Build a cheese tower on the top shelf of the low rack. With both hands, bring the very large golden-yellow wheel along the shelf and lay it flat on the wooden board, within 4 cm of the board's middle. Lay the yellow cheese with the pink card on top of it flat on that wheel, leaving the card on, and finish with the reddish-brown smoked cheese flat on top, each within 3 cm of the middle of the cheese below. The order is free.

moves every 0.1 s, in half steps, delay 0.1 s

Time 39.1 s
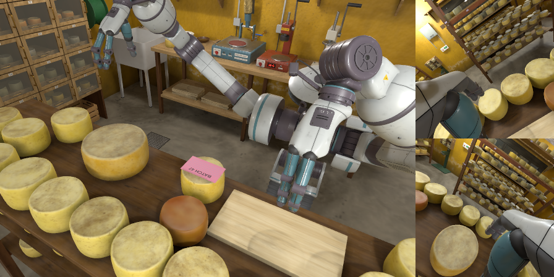C535 R427585485500600499451499413119t521486652i530630654m506630655e481606580 L550600355499600500548500588119t521514652i530370654m506370654e660608378

hold
Lt508495502i500496498m500499500
Lt545468501i502482492m500489498
Lt572431484i504471484m500472494
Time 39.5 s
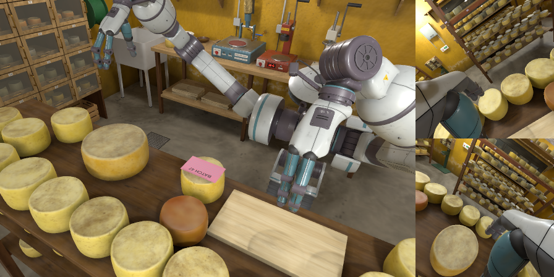C535 R427585485500600499451499413119t521486652i530630654m506630655e481606580 L550600355499600500548500588119t523513652i530370653m506370654e660608378

Lt565399459i506464476m500457485
Lt517391442i506470474m501455475
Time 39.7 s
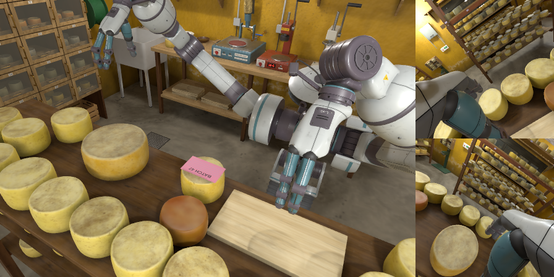C535 R427585485500600499451499413119t521486652i530630654m506630655e481606580 L550600355499600500548500588110t564487653i532354646m506358653e660608378

Lt481419452m501469478
Lt471457475m500485487
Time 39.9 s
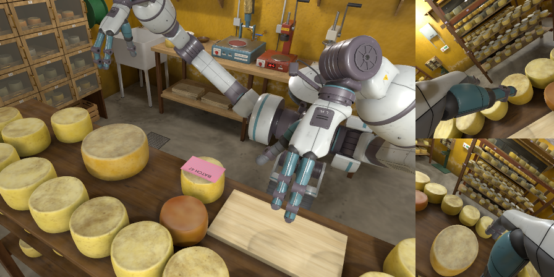C535 R427585485500600499451499413119t521486652i530630654m506630655e481606580 L550600355499600500548500588064t603416617i535335633m506327641e660608378

Lm500494494
Lt492495498
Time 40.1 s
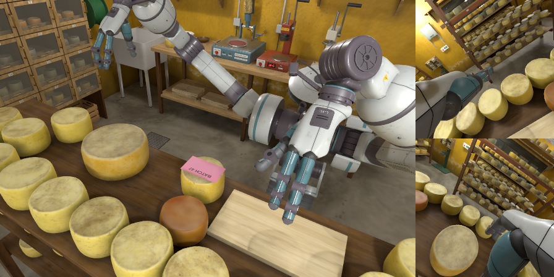C535 R427585485500600499451499413119t521486652i530630654m506630655e481606580 L550600355499600500548500588036t580376594i537328626m506313628e660608378

Rt509505502i500504498m500501500 Lt499499499
Rt546532501i502518492m500511498
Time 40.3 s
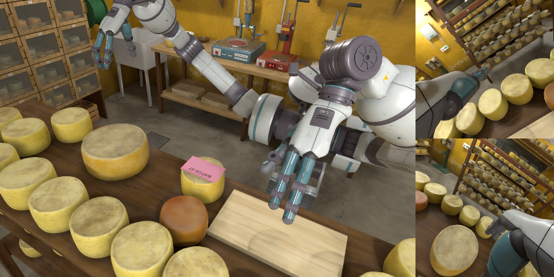C535 R427585485499600499451499413119t521486652i530630654m506630655e481606580 L550600355499600500548500588033t575373592i537327625m506311626e660608378

Rt572569484i504529484m500528494
Rt564600459i506536476m500543485 Lt499500500
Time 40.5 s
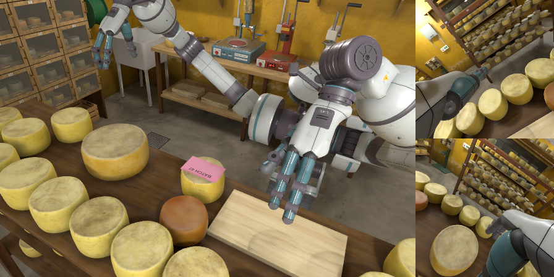C535 R427585485499600499451499413119t535493654i530635652m506633654e481606580 L550600355499600500548500588033t574373592i537327625m506311626e660608378

Rt517609442i506530474m501545475 Lt498499500
Rt482581452m501526483
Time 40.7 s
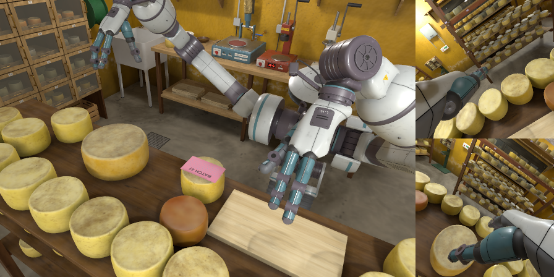C535 R427585485499600499451499413089t592547640i533655641m506658649e481606580 L550600355499600500548500588033t575373592i537327625m506311626e660608378

Rt472544473m501513489
Rt481515493m500507493
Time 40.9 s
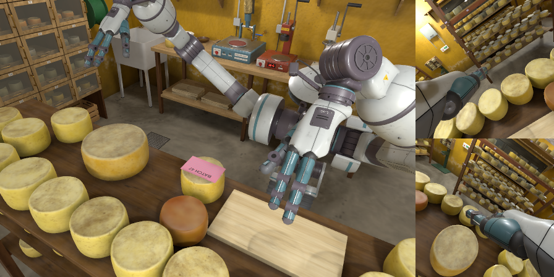C535 R427585485499600499451499413043t592613599i537671627m506683633e481606580 L550600355499600500548500588033t574372591i537327625m506311626e660608378

Rt492504499 Lt501500500
R506496505500506500500 L493502507501498501500
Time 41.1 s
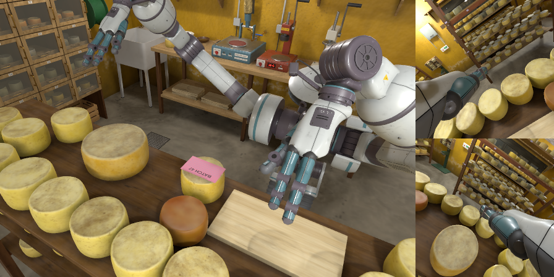C535 R427585485500600499451499413032t576627592i537673625m506686629e481606580 L550600355499600500548500588033t574372591i537327625m506311626e660608378

R515490517499516499500t500500501i500504495 L481502518507494504500t498500500
R525482529499524499500t499500500 L468504531511492505500t496499500
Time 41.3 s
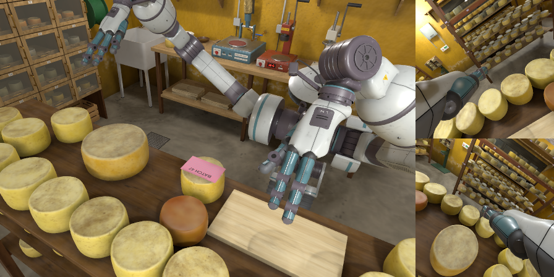C535 R427585486500600499450499414033t573628592i537673625m506689626e482606581 L550600355499600501548500588033t575373591i537327625m506311626e659608378

R532478539497530497500 L461504538514490505500t495498501
R534476543494534497500t496502500 L455506542516488507500t491497501
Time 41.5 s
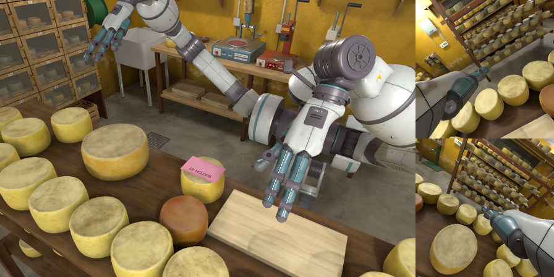C535 R430583488500600499442499418034t575627592i537673625m506689626e483606583 L546601359496600505545497589034t576374591i537327625m506311626e656608378

R535478544494536497500t493503500i501503496 L453508544517486508500t494497500e463496507
R537482543496536496500t498501500 L452508542517486508500t496498500e465496508
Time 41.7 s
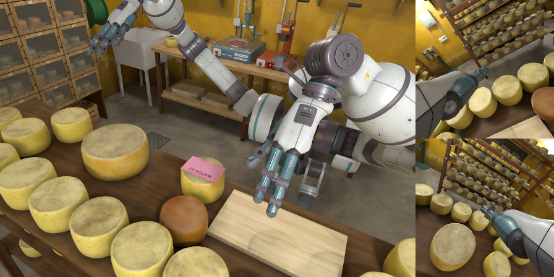C535 R433581493501600496432498427034t575627592i537673625m506689626e485606587 L541601363494599511541493591033t574373592i537327625m506311626e652608379

R535484541493536496500t497501500 L453506541516488509500t496498500e465500505
R534488543491536495500t501500500i500504495 L455508542517488508500t498499500e465502505
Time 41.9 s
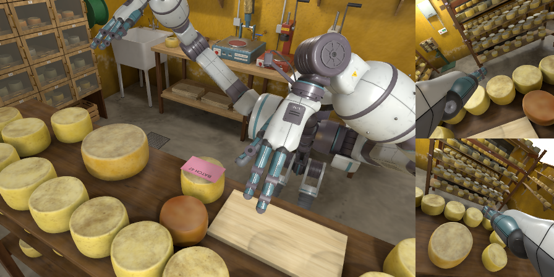C535 R437579498502600494422497437032t571629592i537673625m506689626e488606591 L536602368490598517536488592032t572372592i537327625m506311626e648607380

R535490544490534493500t501500500 L455508542517488508500t499500500e463502507
R532494544487532493500e529506542 L452508545517488508500t498499500e463504507
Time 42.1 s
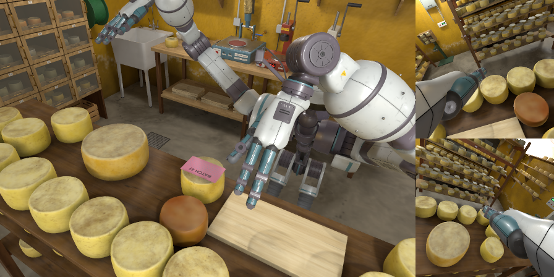C535 R441577503503599489414497449032t571628592i537673625m506689626e490607595 L531603373486596523532483593032t571371592i537327625m506311626e644607380

R531500543486532495500t502500500e540504548 L453508544517488508500t501500500i500496495e463504507
R531506543483530495500e543510554 L453506544519488507500t502501500e463504507
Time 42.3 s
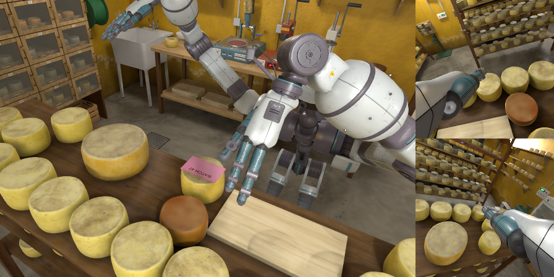C535 R445577507504599484408497460033t573628592i537674624m506689626e493608599 L525604378482594528529478593032t570371592i537327625m506311626e640608381

R529512542480528492500t499500500e540520554 L455508542519488507500t502501500e463506507
R524522539477526492500t495502500i501503496e521540550 L452508545520488508500t497499500
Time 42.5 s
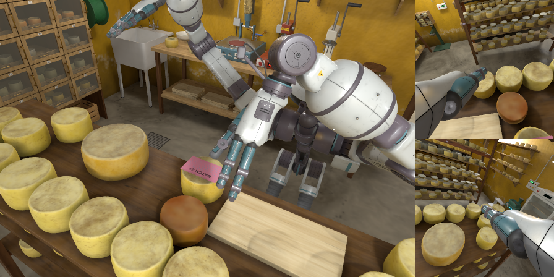C535 R448577512503597477404496472034t575627592i537674624m506689626e498609605 L520604383478592534525472593033t573372592i537327625m506311626e636608382

R518532533474524492500t493503500e507560548 L450510544520490508500t499500500
R509540528471518492500t498501500i501504495e511566552 L450510541519492507500i501496495
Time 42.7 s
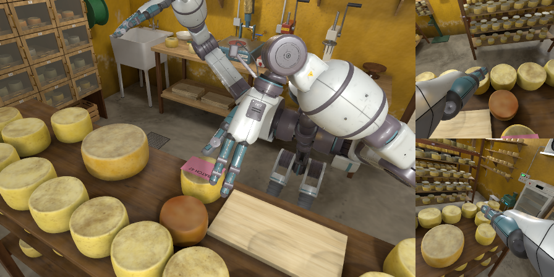C535 R451579516503595468402497482034t574627592i537674624m506689626e500614611 L515605388474588539522466591033t573372592i537327624m506311626e632609383

R503546523471514492500i500504495e510576551 L452508540516494507500t501500500
R502550518470510494500e513576548 L456506538514496508500
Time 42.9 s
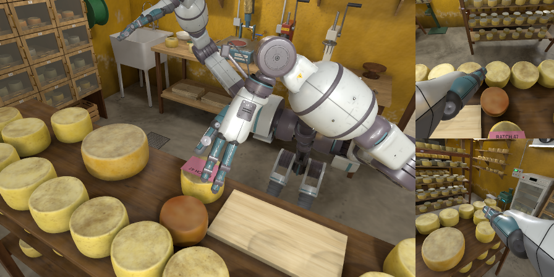C535 R452585519503589454400499491033t571629592i537674624m506689626e501626620 L507606394469584546519458589033t572372592i537326624m506311626e626610384

R497554509470506494500i500504495e523574549 L457506537512496511500
R493558504470502494500e535566550 L459508535510496512500i500496495
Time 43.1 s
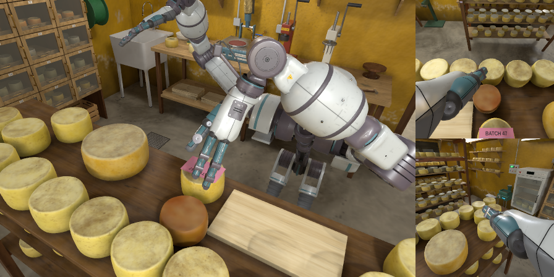C535 R452589520504584446400500494033t572628592i537675623m506689626e502630622 L503606398467581549520456587033t573372592i537326623m506311626e624611384

R487562499470500494500e532570544 L459508535509496511500t501500500
R481562493470498494500i500502497e518578533 L460508537509494511500
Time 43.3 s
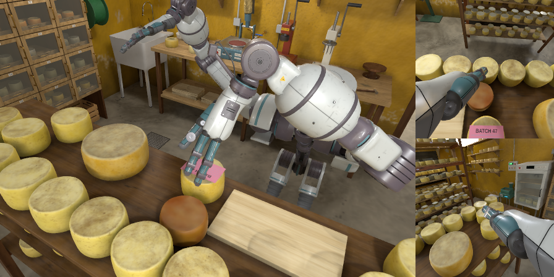C535 R451597520506575434400503494034t572628592i537676622m506689626e507642630 L497607402462577551520453586034t573372592i537325623m506311626e620613385

R474568487469496492500 L456510538507492513500
R465576478467494491500 L452510540509492514500t497499500i500498497
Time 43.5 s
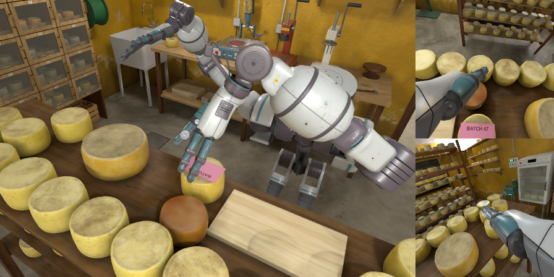C535 R450602519508569428400504493034t572628592i537676622m506689626e508647632 L494608406459574553520451585035t575373592i537324622m506311626e619614385

R458580469469490490500i501503496 L450510544510492512500t495498500
R452580460470488488500 L453510544510490512500t496498500
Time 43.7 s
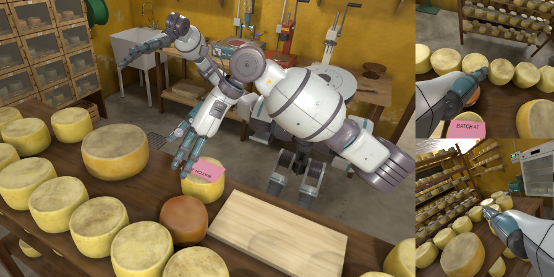C535 R446609516512559420401506490033t572628592i537675623m506689626e508657634 L488609410453570553520450584035t575373592i537324622m506311626e616615385

R445576448473486482500 L452510542510490515500t501500500i501497496
R439568439477486478500 L450512544510490515500t501500500e478510506
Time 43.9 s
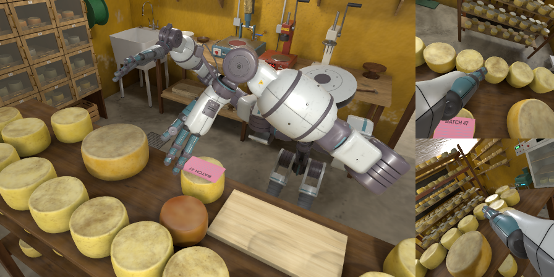C535 R442618512519548414402509484034t572628592i537675623m506689626e508665634 L483609415448566554520448583033t572372592i537325623m506311626e613617386

R434552430484486474500 L452512542512488514500t501501500e478506509
R433536426493486469500 L452510542510488512500t501501500e476508511
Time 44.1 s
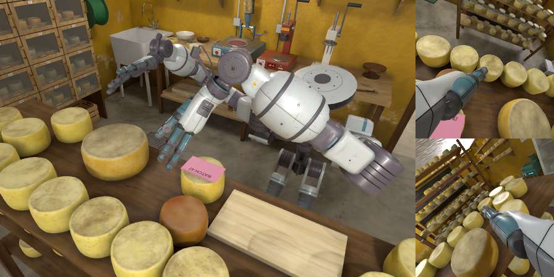C535 R436625505528538412404516477034t572628592i537675623m506689626e504669632 L477610420443561555520446582034t574372592i537325623m506311626e611618386

R438516425503488467500 L453510544510490512500t499500500e472510512
R447498431510490469500 L453510544512490514500t497498500i500498497e472510512
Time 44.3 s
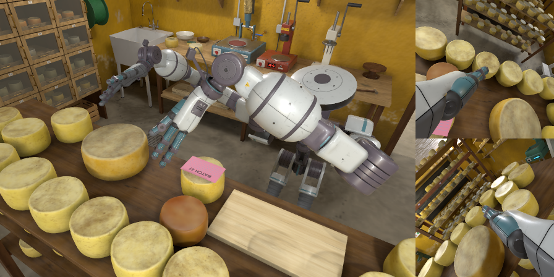C535 R429628497537531413408526470034t572628592i537675623m506689626e496668626 L472611425437556554519443580035t576374591i538325623m506311626e608619388

R457482440516494468500 L455512545512488514500t497499500i500500499
R465470447519496468500 L456510544510488512500t499499500
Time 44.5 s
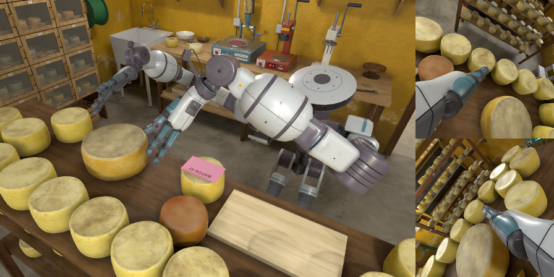C535 R423628489545529416414538467034t572628592i538675623m506689626e486666617 L466612430433551554519441579035t575373592i538325623m506311626e604620389

R469464454520496470500 L455510545510488512500t499500500i500500499e478492520
R472462457523498472500 L450510544510488512500i500495494e491466527
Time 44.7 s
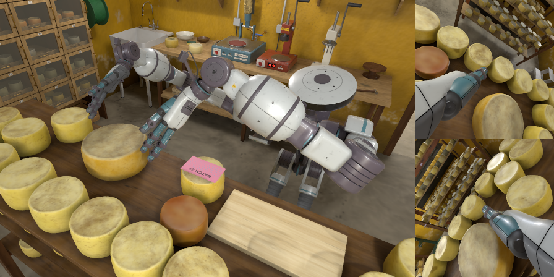C535 R419625484550529419420551469034t572628592i538675623m506689626e476664606 L461613434428545553518439577033t573372592i537328626m506311626e601621391

R478460462522498474500 L455510542510490512500e494456530
R484460468519498477500 L460508539510490512500e494460530
